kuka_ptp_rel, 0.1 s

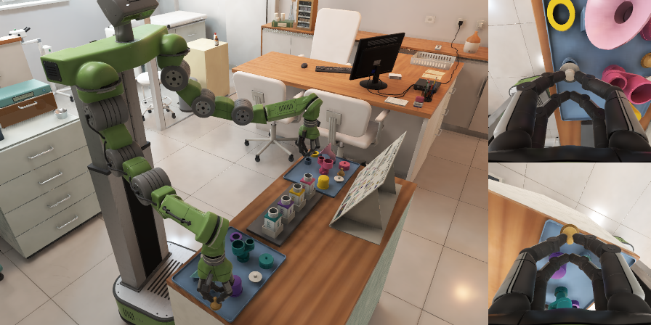R joints 22 26 45 32 134 127 -82, 597 -404 77, 1 -1 -100, -97 -25 0, 5, tips 18 -10 146, 18 11 146, -18 4 146, -18 -7 146. L joints 28 39 24 40 134 128 -89, 597 467 75, 0 0 -100, 97 -26 0, 11, tips 19 13 146, 18 -13 146, -18 -4 146, -18 7 146. Torso joints 745. Base. Camera 954 -949 952, -37 75 -55, 90 43 -1

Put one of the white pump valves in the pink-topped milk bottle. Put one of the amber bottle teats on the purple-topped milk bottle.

R: PTP_REL {A1 2.18, A2 -2.98, A3 4.85, A4 -0.09, A5 -2.22, A6 3.22, A7 -4.41}
R: GRIP(0.0)
L: PTP_REL {A1 0.35, A2 -1.44, A3 1.90, A4 0.56, A5 -1.22, A6 1.82, A7 -1.57}
L: GRIP(0.0)
